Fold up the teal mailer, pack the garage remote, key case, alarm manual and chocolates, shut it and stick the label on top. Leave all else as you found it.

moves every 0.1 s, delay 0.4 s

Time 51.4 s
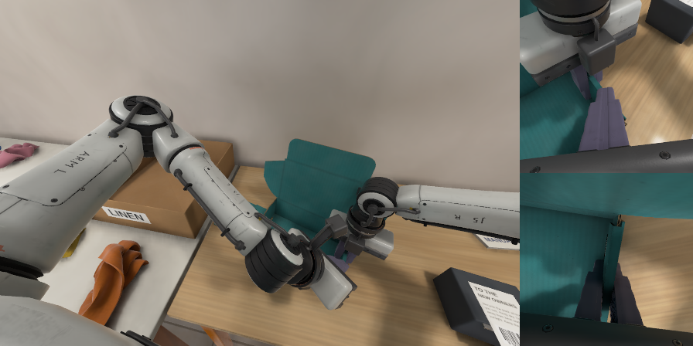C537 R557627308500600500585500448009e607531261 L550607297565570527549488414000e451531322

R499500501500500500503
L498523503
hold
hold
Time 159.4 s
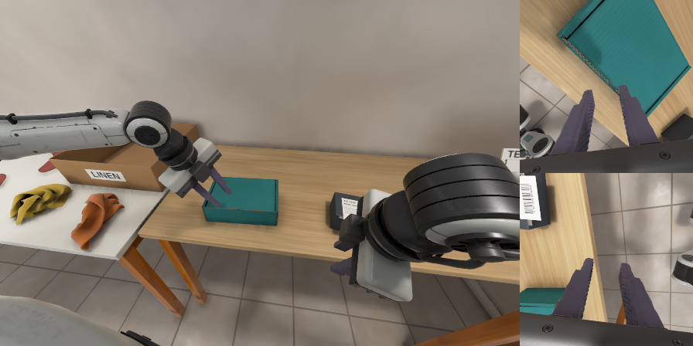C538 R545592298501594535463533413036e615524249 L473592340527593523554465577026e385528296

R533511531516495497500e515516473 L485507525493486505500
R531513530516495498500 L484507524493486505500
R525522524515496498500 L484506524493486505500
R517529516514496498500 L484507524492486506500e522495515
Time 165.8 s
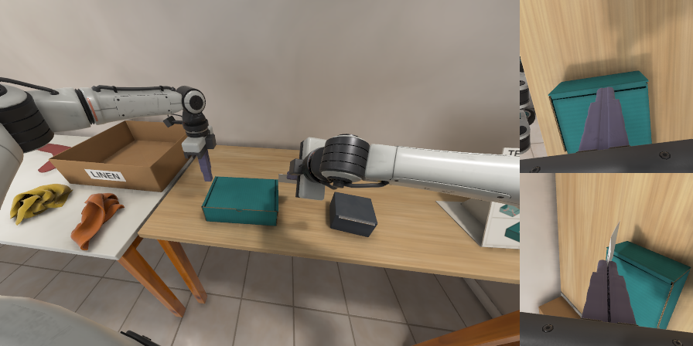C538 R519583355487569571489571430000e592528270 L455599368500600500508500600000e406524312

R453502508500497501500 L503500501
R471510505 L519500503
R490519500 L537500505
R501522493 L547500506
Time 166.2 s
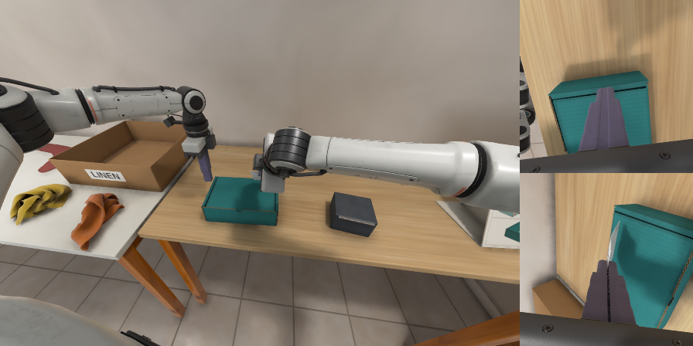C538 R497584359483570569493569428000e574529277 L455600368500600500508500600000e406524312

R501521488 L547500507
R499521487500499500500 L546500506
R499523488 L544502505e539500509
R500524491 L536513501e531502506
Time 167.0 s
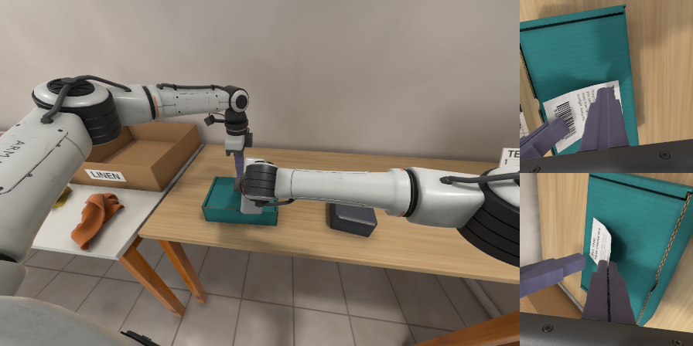C538 R489600354481570569495570428000e569538279 L487602371500600500508501600000e433525321

L500507500
hold
hold
hold
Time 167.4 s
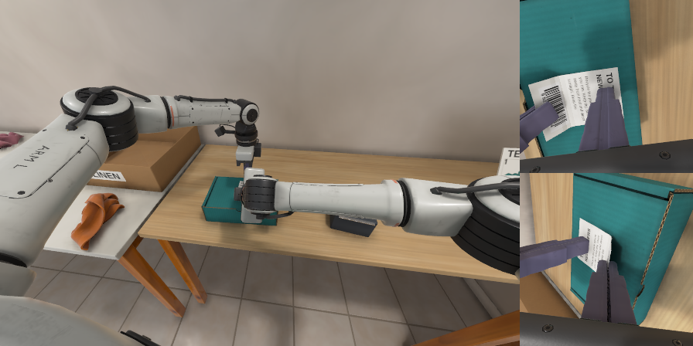C537 R489604353481570569495570429014e569540279 L490608371500600500508500600000e435528322

hold
hold
hold
R501501502
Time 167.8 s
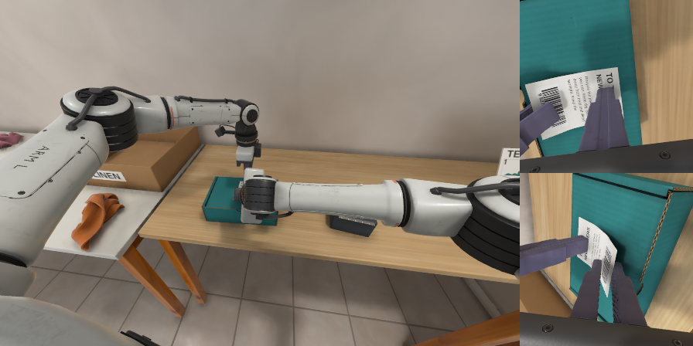C537 R488604353481570569495570428014e569540279 L490608371500600500508500600000e435528322

hold
hold
hold
R500495491e503491499 L500499500
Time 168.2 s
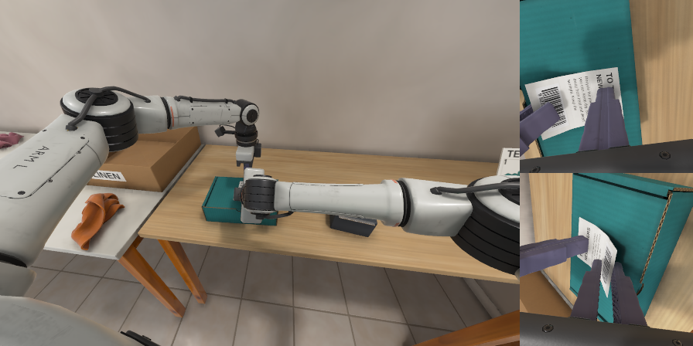C537 R489604353481570569495570428014e569540279 L490608371500600500508500600000e435528322

R502488482499500500540e508487498 L500493497
R518481482495501500540e519482495 L498491482
R535477487491501500540 L497496470
R546481494488501499540 L497508477
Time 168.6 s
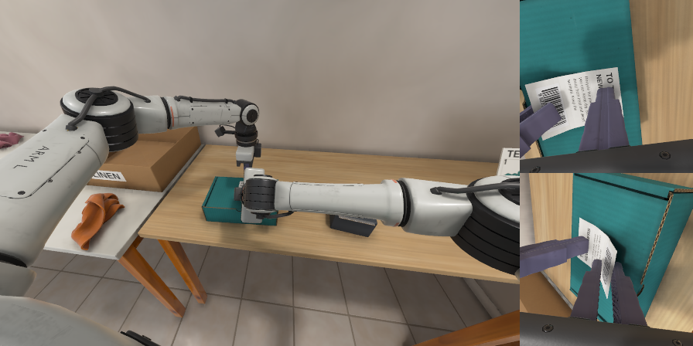C538 R489602350481570569495569428014e570538279 L490607370500600500508500600000e435527321

R549488499485500499540 L499514490
R551493504485501500529 L500511498
R551495506485501500500 L500505500
R552497507485501499500 L500499499
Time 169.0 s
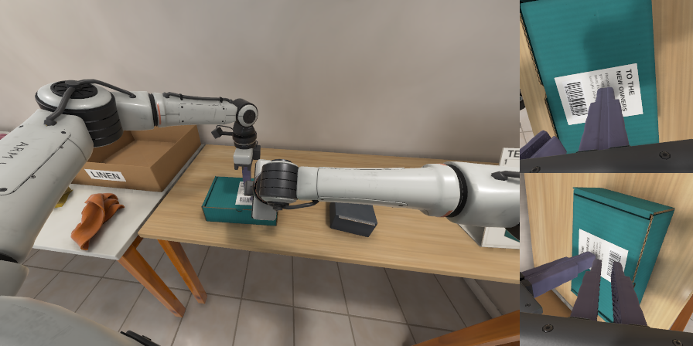C537 R501594346482577561494561421031e581531275 L489607362500600500508500600000e429525320

R551496507485501499500 L500492496
R551496506485501499500 L499491482e490490496
R547496505486501499500 L498497469e485491495
R529498503492500499500 L498508477e489498497
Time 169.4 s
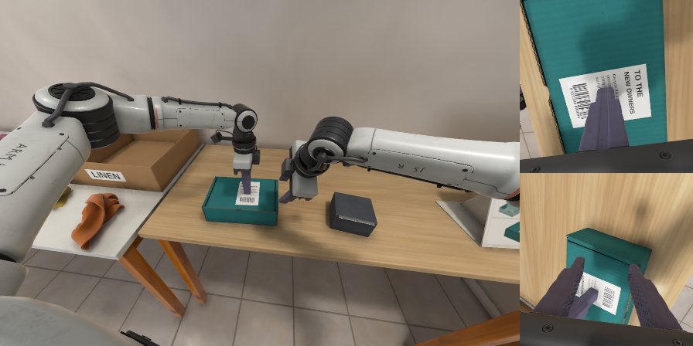C538 R527592348484590540493539408060e592529270 L489608361500600500508500600000e428526320

L499514491
L499511499
L500504499
R500501501 L499495499
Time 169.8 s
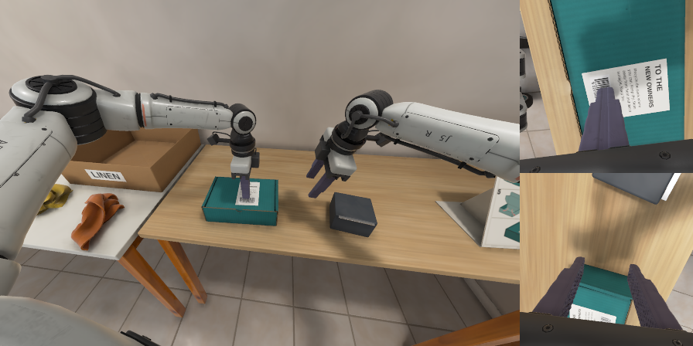C538 R542590350484595525493524403060e593529270 L489609352500600500508500600000e424523318

L497483500499500500540
L485473503500500500540
R500499500 L470471504500500500540
L458479505500500500540
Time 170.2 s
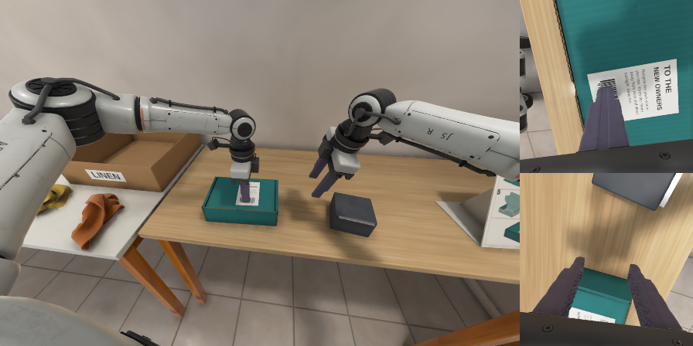C538 R542591350485596525493524403060e593529269 L488608351500600500508500600000e423524318

L451487506500500500540e465497484
L448491506500500500540
L448491506499500501521
L447491506
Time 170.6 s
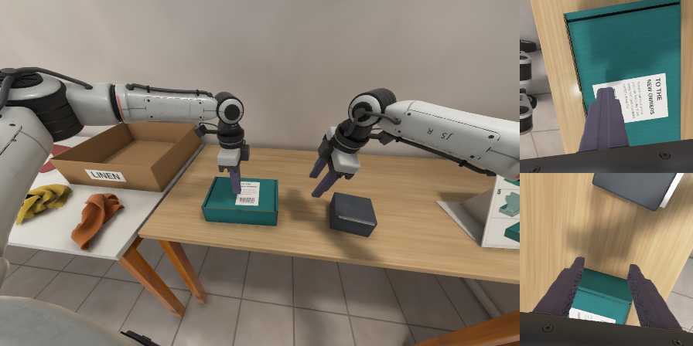C538 R542590350485595525493525403060e593529270 L477598353500600500508500600018e413521314

L448490506
L448491506e474505480
L451492506e478503481
L470495504e487504489
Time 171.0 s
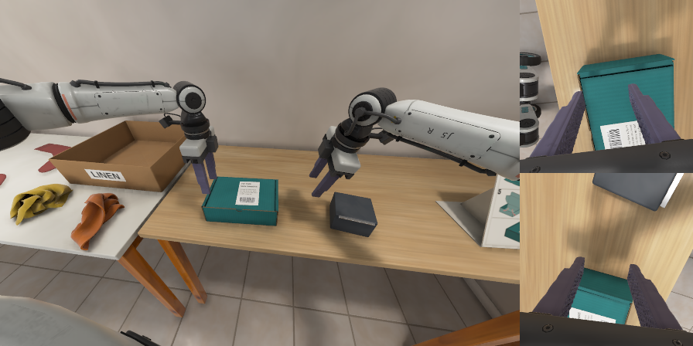C538 R542590350485595526493525403060e593529269 L451593356500600500508500600060e398522306

L490498502e496503497
Le500499500
hold
L500500499500500500500
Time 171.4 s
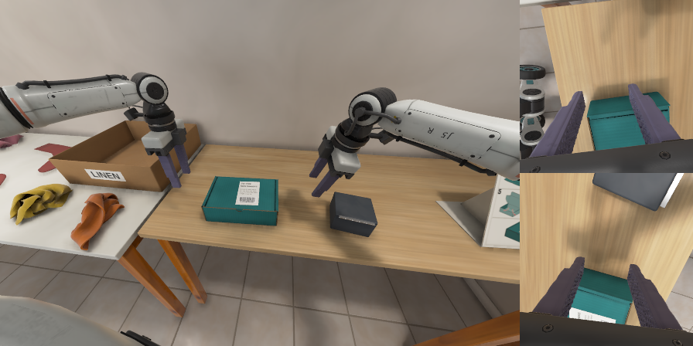C538 R542590350485595526493525403060e593529270 L435590358501600500508500600060e389524299

hold
hold
R499499499
hold
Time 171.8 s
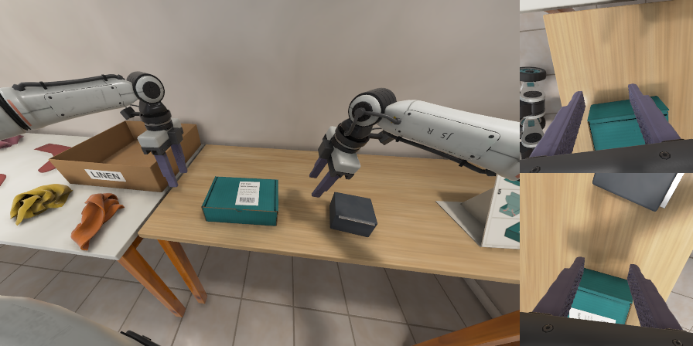C538 R542590350485595525493525403060e593529269 L435590358500600500508500600060e389525299

hold
hold
hold
hold
hold
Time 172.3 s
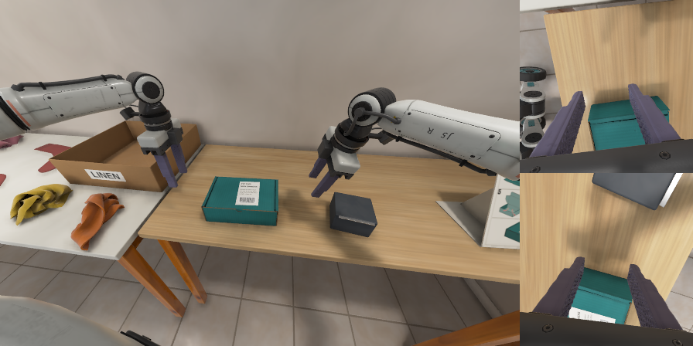C538 R542590350485595526493525403060e593529269 L435590358500600500508500600060e389525299

hold
hold
hold
hold
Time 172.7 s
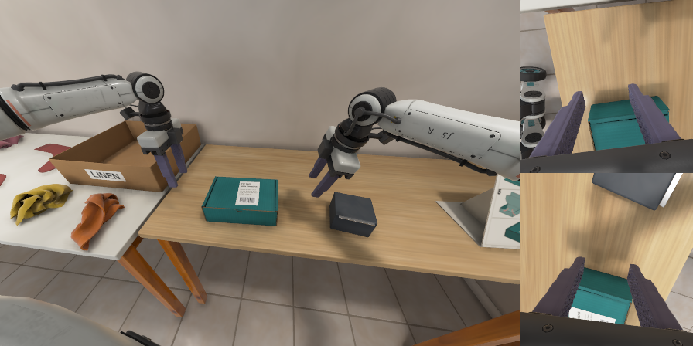C538 R542590350485595526493525403060e593529269 L435590358500600500508500600060e389525299

hold
hold
hold
hold
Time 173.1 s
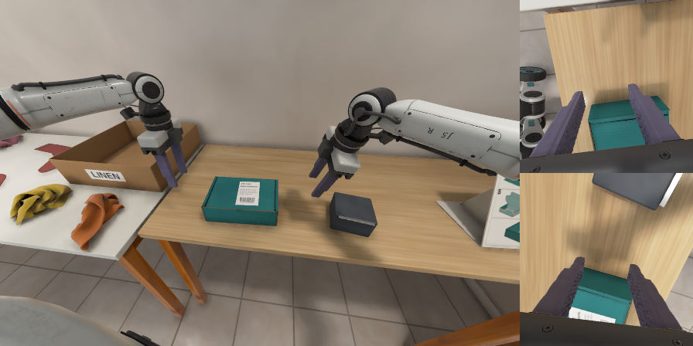C538 R542590350485595526493525403060e593529269 L435590358500600500508500600060e389525299

done
